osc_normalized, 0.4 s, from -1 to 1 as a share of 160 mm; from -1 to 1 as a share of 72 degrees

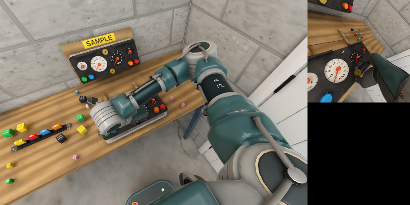R 399 -81 64, 0 -1 -100, 49 -87 1, 15, tips 10 34 123, 25 61 125, 5 65 126, -10 42 57, -22 41 51. Base. Camera 120 -34 586, 51 -24 -82, -43 -90 0

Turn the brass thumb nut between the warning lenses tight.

[-0.001, -0.003, -0.003, 0.000, 0.000, 0.000, 0.64, -0.074, -0.143, 0.049, 0.022, 0.082, 0.026, 0.000, 0.111, 0.044, 0.000, 0.000, 0.000, -0.004, -0.003, 0.000, 0.000, 0.000, 0.000]
